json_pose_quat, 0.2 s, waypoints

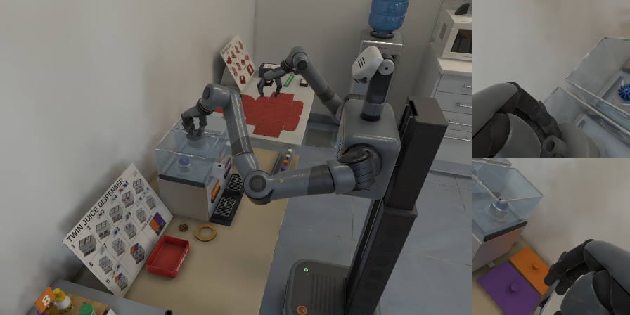R 450 -429 376, 8 2 -100, 98 18 8, 48, tips 17 14 124, 27 79 125, 6 79 125, -13 40 67. L 665 12 398, 3 -2 -100, -95 31 -3, 14, tips 16 -30 123, 25 -61 125, 6 -60 124, -14 -43 56. Base. Camera 247 1094 1115, 19 -79 -59, -97 -24 1
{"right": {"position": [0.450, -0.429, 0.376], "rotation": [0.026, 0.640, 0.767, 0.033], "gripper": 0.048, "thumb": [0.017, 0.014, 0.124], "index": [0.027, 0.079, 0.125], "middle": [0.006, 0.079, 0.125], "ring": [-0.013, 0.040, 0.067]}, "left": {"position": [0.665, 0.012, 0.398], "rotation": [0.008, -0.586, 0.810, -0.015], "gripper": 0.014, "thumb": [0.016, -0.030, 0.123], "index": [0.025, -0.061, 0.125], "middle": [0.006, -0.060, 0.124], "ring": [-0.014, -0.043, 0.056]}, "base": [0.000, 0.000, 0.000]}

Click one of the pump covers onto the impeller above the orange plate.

{"right": {"index": [0.027, 0.080, 0.125], "middle": [0.006, 0.078, 0.125]}, "left": {"position": [0.700, 0.009, 0.358], "rotation": [0.010, -0.588, 0.809, -0.020], "gripper": 0.000, "thumb": [0.019, -0.047, 0.117], "index": [0.024, -0.050, 0.121], "middle": [0.006, -0.053, 0.121], "ring": [-0.013, -0.042, 0.057]}}
